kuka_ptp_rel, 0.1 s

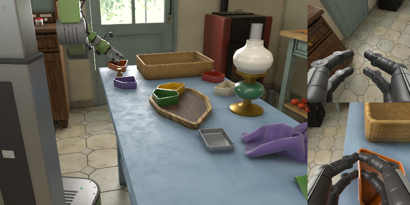R joints -16 -13 58 57 94 114 -52, 553 -260 54, 29 -69 -66, -92 -38 0, 0, tips 18 -5 146, 18 6 146, -18 9 146, -18 -6 146. L joints 28 19 40 62 67 -99 61, 708 364 200, 74 -27 -62, -51 -82 -25, 17, tips 18 16 147, 18 -17 147, -18 -17 147, -18 16 147. Torso joints 640. Base. Camera -1014 -644 444, 92 11 -38, 12 -99 -1

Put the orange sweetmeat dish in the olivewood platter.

R: PTP_REL {A1 0.00, A2 -0.48, A3 2.33, A4 0.03, A5 -2.39, A6 2.85, A7 -2.55}
R: SET_thumb({thumb_x 0.0, thumb_y 1.9, thumb_z -1.5})
R: SET_index({index_x 0.0, index_y -2.8, index_z -2.7})
R: SET_middle({middle_x 0.0, middle_y -2.7, middle_z -3.3})
R: SET_ring({ring_x 0.0, ring_y 2.0, ring_z -2.6})
L: GRIP(16.8)
